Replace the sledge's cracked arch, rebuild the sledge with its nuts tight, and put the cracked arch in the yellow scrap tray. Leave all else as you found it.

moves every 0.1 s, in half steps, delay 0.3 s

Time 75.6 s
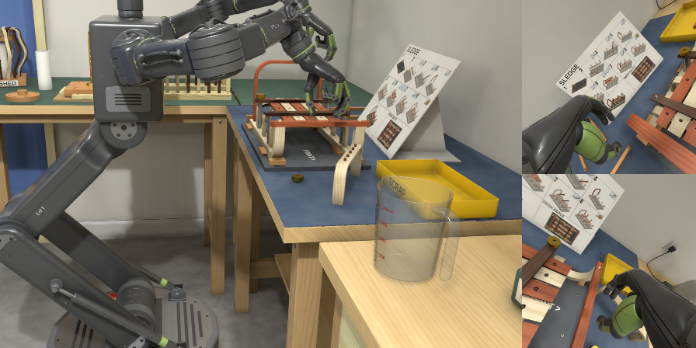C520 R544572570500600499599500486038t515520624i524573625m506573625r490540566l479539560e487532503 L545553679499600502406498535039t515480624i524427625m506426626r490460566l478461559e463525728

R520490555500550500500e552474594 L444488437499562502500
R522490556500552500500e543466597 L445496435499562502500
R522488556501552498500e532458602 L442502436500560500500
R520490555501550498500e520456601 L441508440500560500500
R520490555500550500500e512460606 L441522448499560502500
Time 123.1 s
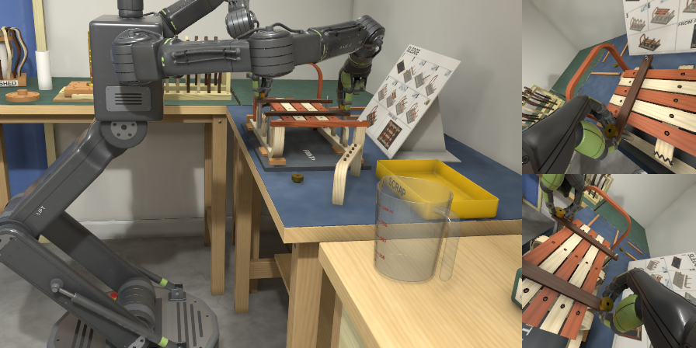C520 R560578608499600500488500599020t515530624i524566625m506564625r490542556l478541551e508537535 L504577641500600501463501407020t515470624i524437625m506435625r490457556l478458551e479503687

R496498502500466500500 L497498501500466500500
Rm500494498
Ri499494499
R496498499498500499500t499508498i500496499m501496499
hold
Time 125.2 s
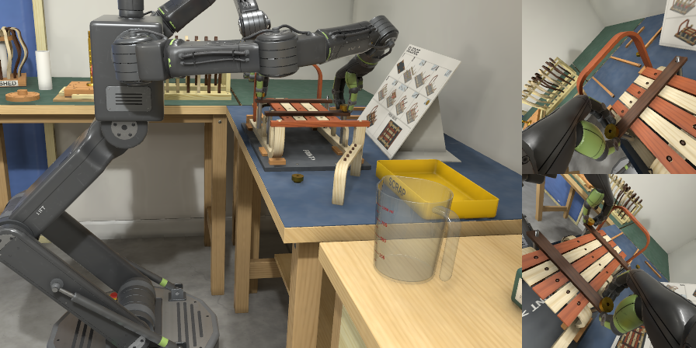C520 R560578608499600499475501597027t513526624i524568625m507567625r490543556l478541551e510538542 L504577640500600501474501403027t516474624i524434625m506432625r490457556l478458551e476497680

R496498502503586499500t501499500r500499505l501497504 L498498503500586500500t500501500m500499500r500502506l500501503
R498496503502584501500t501499500r500499503l501499505 L498498503500582500500r500501504l501501505e476512578
R498496503502582501500r500500502 L499498502500580500500l501501504
R496496502500580500500r500500502l500500503 L499498502500578500500t500501500r500500502l501501504
R496498502500584500500r500500502 L498498503499582502500l500500502e464536587
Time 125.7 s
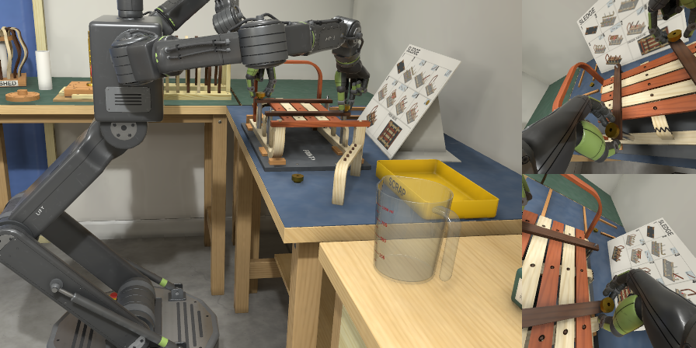C520 R560578608499600500557501582032t514523624i524570625m507571626r490541561l479539556e503529526 L504576641500600501410501456032t515476624i524430625m506430625r490459561l478460555e470497698

R499498502500588500500r500500502l500500502 L498498503499586502500r500500502l500500502
R499496502500588500500r500500502 L498498503498586499500r500500502e457538573
R499496502500582500500 L498498503498580499500r500500502
R499496502500576500500r500499501 L499498502500576500500r500500502e475532543
R499496502500576500500 L500498500500574500500
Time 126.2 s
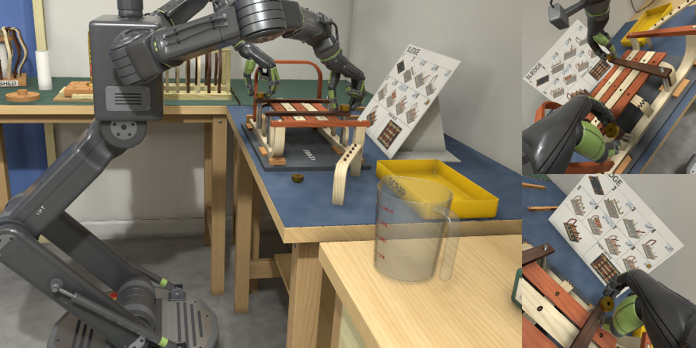C520 R560578608499600500598501518032t515523624i524570625m507571626r490541565l478539560e502517534 L504577641500600501405500532032t515477624i524430625m506429625r490459564l478461560e460506720

R497498501500574500500r500500501 L501498498498572499500e501552527
R498500499500572500500 L498498499500572500500e517576524
R500498500499576502500 L498498499501578498500e532596517
R500498500499584502500 L498498499501586498500e546606500
R497500501500582500500 L498500499500584500500e550592483
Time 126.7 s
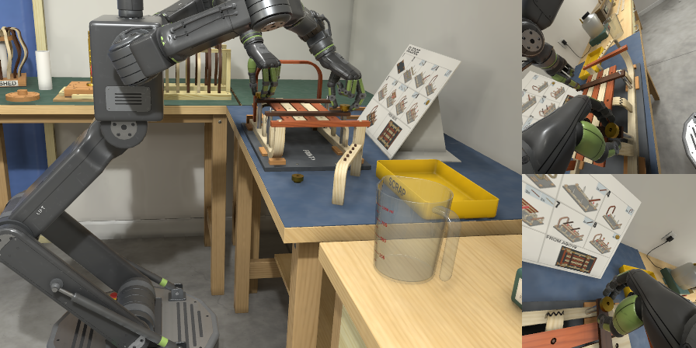C520 R560577608500600501586500450032t515523624i524570625m507571626r490540566l479539560e505514551 L504576641500600500448499585033t515477624i524430625m506429625r490459566l479461560e459519729

R497498501498550499500 L498500499499552502500
L498498496498520499500
hold
hold
hold
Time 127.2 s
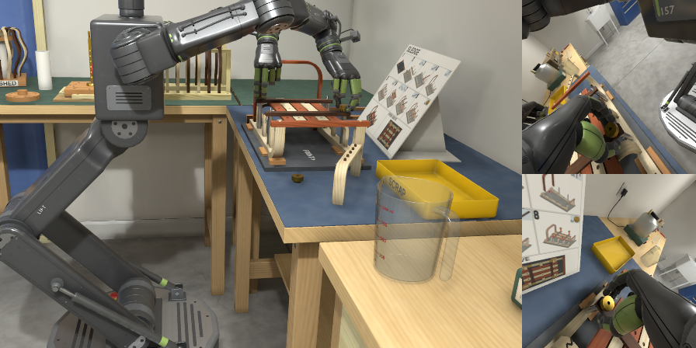C520 R560578609499600500548500412032t515523624i524570625m507571626r490540566l479539560e507517567 L504577642500600500500500600033t515477624i524430625m506429625r490459566l479461560e467537727

hold
R501500498 L501500498
R502500497 L501500498
hold
hold
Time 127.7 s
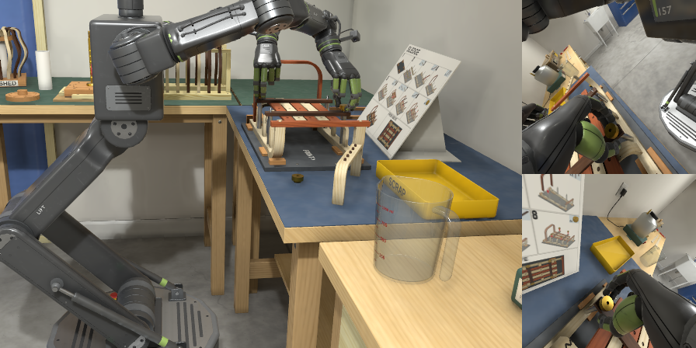C520 R560577609500600500549500413032t515523624i524570625m507571626r490540566l479539560e507517566 L504577641500600500500500600033t515477624i524430625m506429625r490459566l479461560e467537727

Rt500501500i500499500m499498500 Lt500499500i499502500
R498496496t500512500i500488500m499487500 L498498499502498501500t500488500i499513500m501511501
R498496496502498501500 L498498496
R498498496t500506500i499497500m500498499 L498498496501498498500t500492500i500502499m500508500
R497500498500492500500t501504498i498500498m500499497r500500499l500500499 L498498499501492498500t500496498i499501498m499499498l500500499
R498500499500462500500t501510496i498498498m500497497r500500497l501500497 L499498502500460500500t501489496i499503498m499500497r500500497l500500497
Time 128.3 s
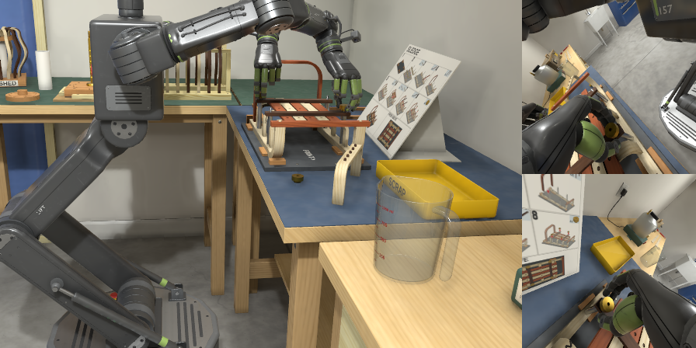C520 R560577608500600500549500413021t515528625i525565626m506565626r490540566l479539560e507517566 L504577641500600500500500600022t515471625i524435626m507434626r490459566l479461560e467537727

R498498499501428498500t501512496i499494498m500494498 L498498499500428500500t501486495i499507498m500504497l501500497e466462521
R495496497501416498500r500500497l501500497 L497498498500416500500t502488496r500500497
R495496497500418500500t500512497i499491498m500493498r500500497e489494424 L495498497500418500500t502488497i499509498m500508498r500500497l501499498e478452504
R499498497500420500500i499492498l500500498 L497498498500418500500l501500498
R499498497502420501500r500500497l500500498 L498498499500418500500r500500497l500500498e505450479
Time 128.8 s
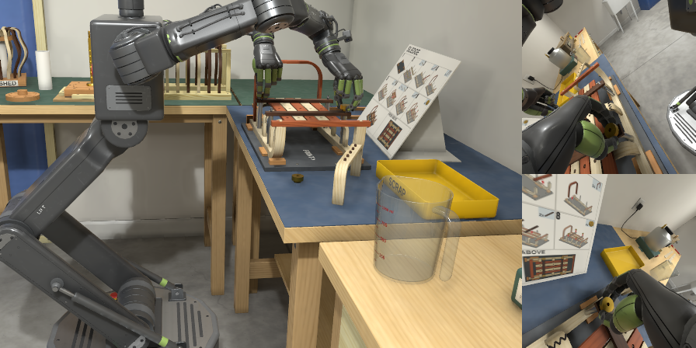C520 R560578608500600500577500437020t516530624i524565625m506565625r490540563l479539557e506515554 L505577641500600501463499593020t514470624i524435625m506434625r490459563l479461557e462530730

R498498499502418501500l500501498 L499498497500416500500t502487496r500500497l500500498
R498498499501416498500r500500497l500501498e488522433 L499498497500416500500
R498498496501414498500 L498498499500414500500m500506498r500499498l500499498e540454438
R498498496500412500500r499501498l500501498 L498498499500410500500
R499498497500414500500 L497498498501412498500
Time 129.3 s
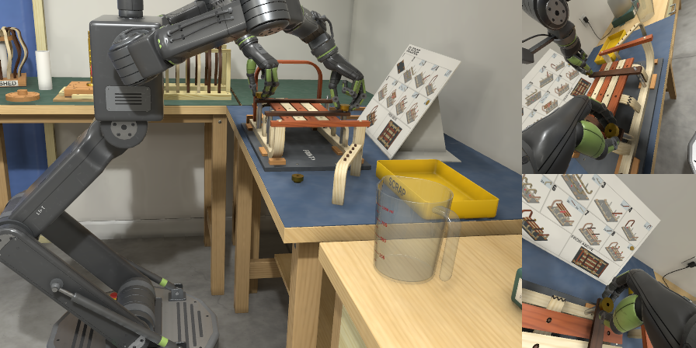C520 R560577608499600500600501501020t515529624i524564625m506564625r491540560l479540554e503517538 L504577641500600501412500548020t515470624i524437625m506435625r490459559l479460554e462520726

R501500498502418501500 L498498499501416498500t502486496r499499499l500499499e542466417
R500498500502420501500r500501499l500501499e513562495 L498498499500418500500
R498498499500416500500e521572512 L498498499500416500500
R498500499500410500500 L498500499500412500500r500499499l500500499e525478420
R500500500500406500500t500513496r500502499 L500500500500408500500e514468420
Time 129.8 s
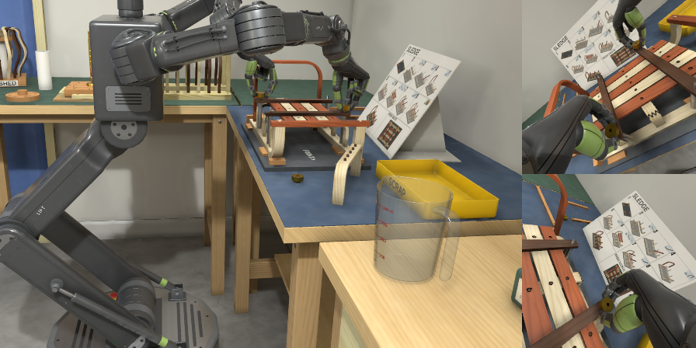C520 R560577608499600500564500577020t515529624i524564625m506564625r490541557l478541552e503530526 L504576641501600501407501463020t515470624i524437625m506435625r490458557l478459552e475508703

R499498502500402500500 L498498499498402499500e508474425
R496500502500406500500 L498498499498406499500e502478433
R496500502499416502500 L499498502500418500500e495474441
R496498502497426501500 L499498502500428500500e496482456
R496498502498448499500 L500498500498450499500
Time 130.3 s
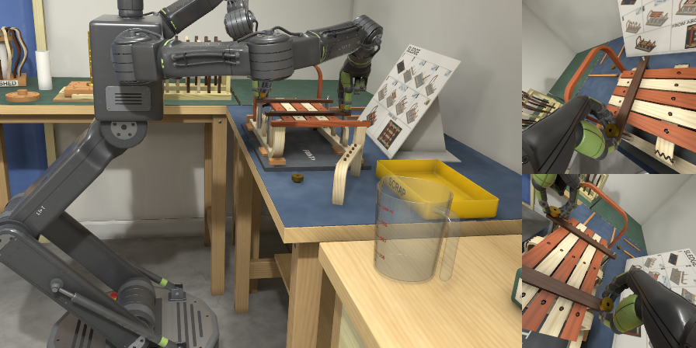C520 R561578608499600501482499598020t515530624i524565625m506564625r490543556l478542551e510539542 L504577640501600501469501405020t515470624i524436626m506435625r490457556l478459551e479501682

hold
L497498501500498500500
hold
hold
hold
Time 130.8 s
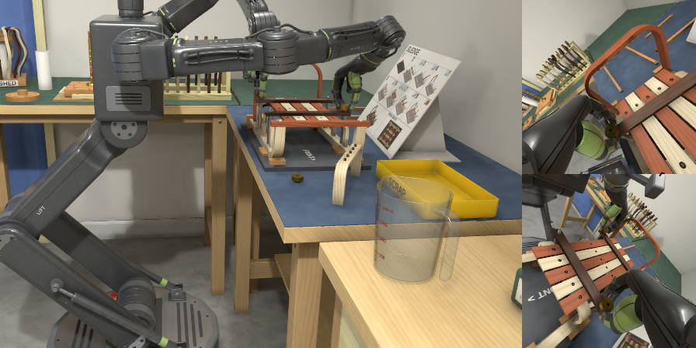C520 R560578608499600501441499581020t515530624i524565625m506564625r490543555l478542551e512538558 L505576641501600500513500401020t515470624i524436626m506435625r490457556l478459551e478499676

R496498502
R493498503 L497498501
R493498503
hold
hold
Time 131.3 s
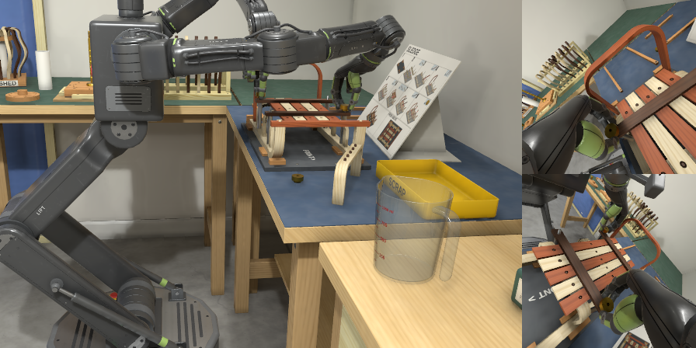C520 R560578608499600500441500581020t514530624i524564625m506564625r490543555l478542551e512538558 L504576641500600501513501401020t515470624i524436626m506435625r490457556l478459551e478499676

R496492502 L496492502
R496486502 L496486502
R496482502500498500500 L497484501e491488496
R496484502 L499484502e488484492
R496488502500500500500
hold
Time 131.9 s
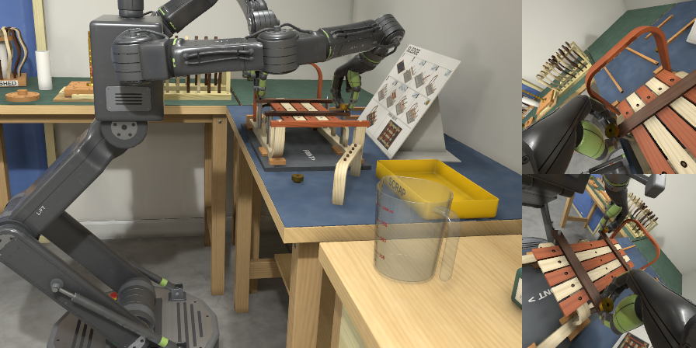C520 R560577608499600500441499581020t514529624i524564625m506564625r490543555l478542551e512538558 L504575641500600501512501401020t515470624i524436626m506435625r490457556l478459551e478498677

L497498501
Lt503486496i498508498
hold
R496498499
hold
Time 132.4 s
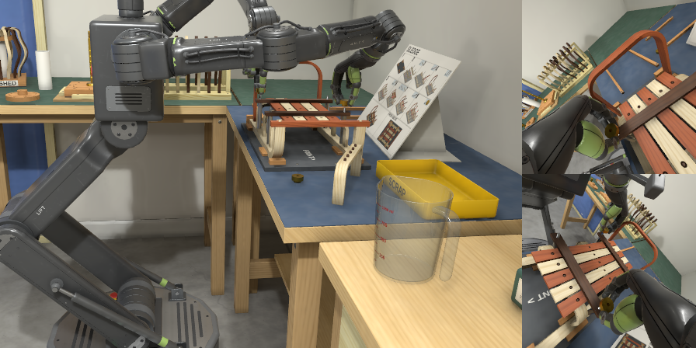C520 R560575608499600500441499581020t514529624i524564625m506564625r490543555l478542551e512537559 L504574641500600501513501401020t515470624i524436626m506435625r490457556l478459551e476496675

L496498502
hold
hold
hold
R497484501500502500500 L504464505500504500500
R500470500500506500500 L515432513500514500500e468466507
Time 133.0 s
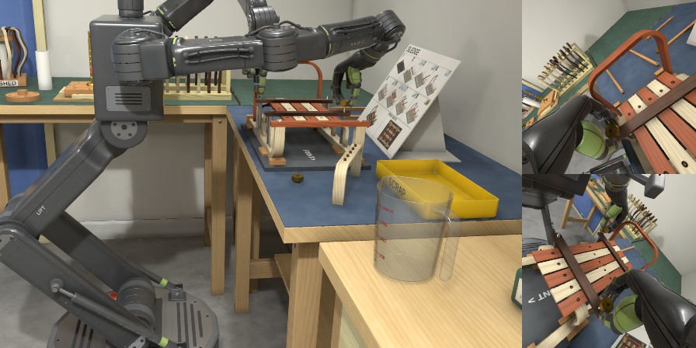C520 R560575608499600500441499581020t514529624i524564625m506564625r490543555l478542551e512537559 L504573641500600501512501401020t517471624i524436626m506435625r490457556l478459551e476496676

R506468502500516500500 L532422524498528499500t500486496e459460513
R512478501500526500500 L548428536500542500500e468474529
R520494499501532498500 L560436544500550500500e479490544
R524508500499536497500 L564446549500552500500
R524518500498538499500 L564454551501554498500
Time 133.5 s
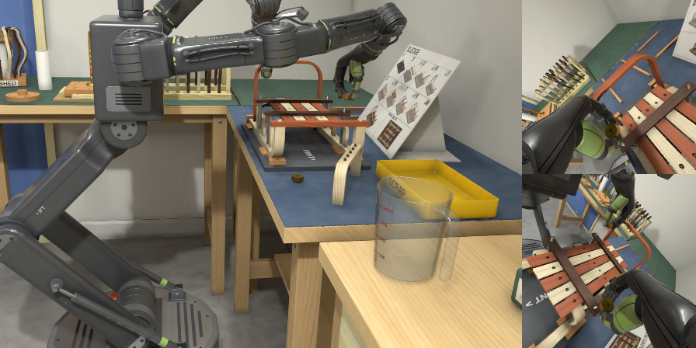C520 R562570608499600500451499587020t514529624i524564625m506564625r490543555l478542551e511534559 L511559645500600500493500400020t516470624i524436626m506435625r490457556l478459551e469489680

R523520499500538500500 L563462553501554498500
R521522498501538498500 L561472559501554498500
R521522498501536498500 L561482564500554500500
R519526496501536498500 L560492568498556499500
R517528497499536497500 L560500568499556497500
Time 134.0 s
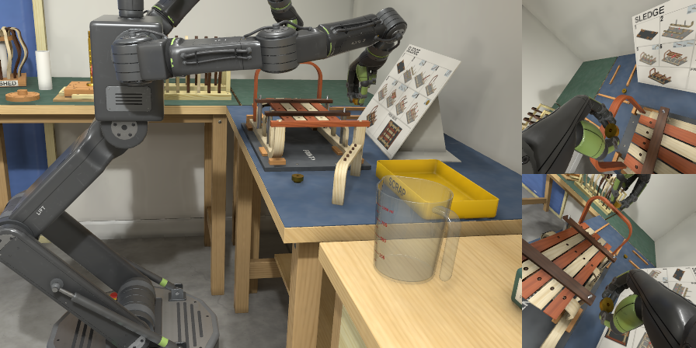C520 R569575608500600500483500599020t514529624i524564625m506564625r490543555l478542551e511537550 L529547659500600500446500416020t516470624i524436626m506435625r490457556l478459551e465491696

R514528497499536497500e498508472 L557516566501556498500
R512530496500536500500e497506476 L554530559500556500500
R512532496500534500500e496508481 L548548550498556499500
R515532496501534498500 L544562542498556499500
R512536496501534498500 L541576536498554499500
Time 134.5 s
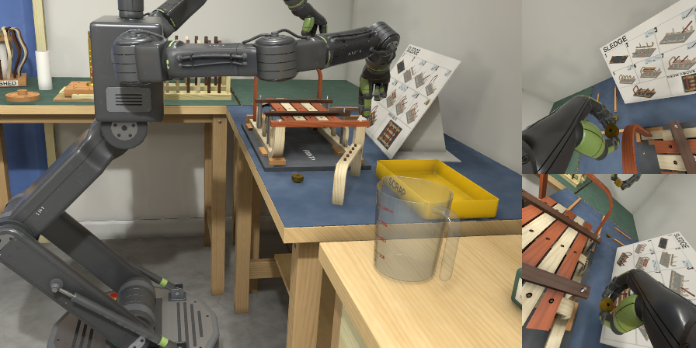C520 R574582607501600499515500599020t514529624i524564625m506564625r490543555l478542551e510540543 L544549676500600500414500450020t516470624i524436626m506435625r490457556l478459551e463500711

R511536495499534497500 L538578529498552499500
R509538494498530499500 L536580525499552497500
R508540496500526500500 L536584522499552497500e522566510
R507540497500522500500 L536586522500552500500e527568499
R504538498500514500500 L536586522500550500500e534572489
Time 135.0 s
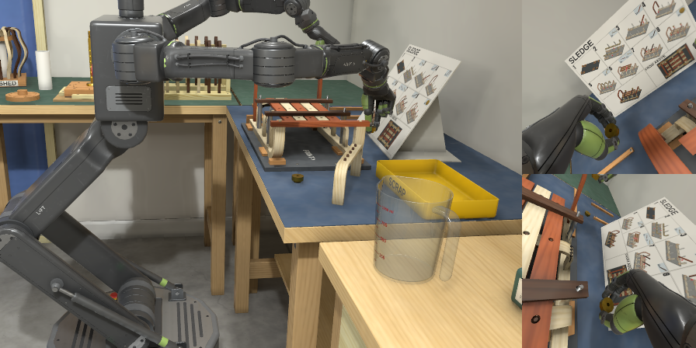C520 R578593606501600499545501589020t514529624i524564625m506564625r490543555l478542551e509542538 L557568687499600500400499499020t516470624i524436626m506435625r490457556l478459551e465517723

R501532498500508500500t502513496i499494498m500495498 L532590520498546499500
R499526497 L528588516499540497500
R498520499499502497500 L515578510501526498500
R497518498 L507562505501512498500
R497514498500500500500 L500544500501506498500
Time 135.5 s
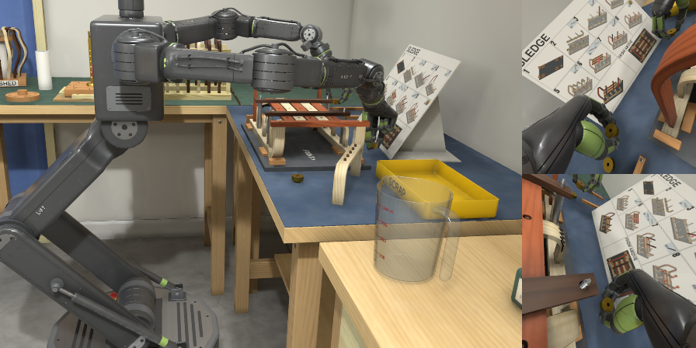C520 R580603605501600499558501581020t514530624i524564625m506564625r490543555l478542551e509546537 L567592693499600499410499543020t516470624i524436626m506435625r490457556l478459551e472536723

R497510501 L497530498
R497504501 L498514499
hold
hold
hold
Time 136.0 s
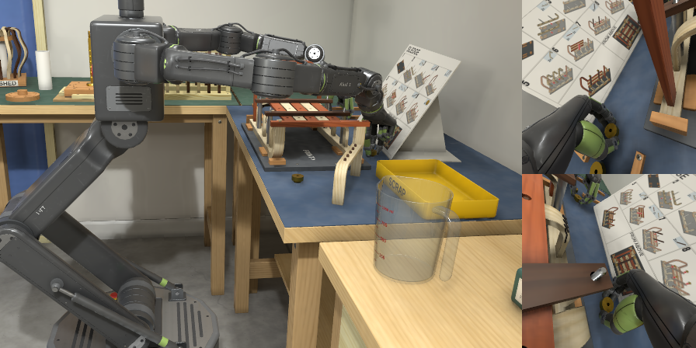C520 R580608605501600498558501581020t515530624i524565625m506565625r490543555l478542551e509549537 L569607694499600499414500551020t516470624i524436626m506435625r490457556l478459551e476548719

hold
hold
R498498496 L498496496
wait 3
Rt501506498i500497499m500497499 L497498498500498500500t500493498i499504499m500503499
R498498499500498500500t500501500i500499500m500499500 Lt500499500i500501500m500501500
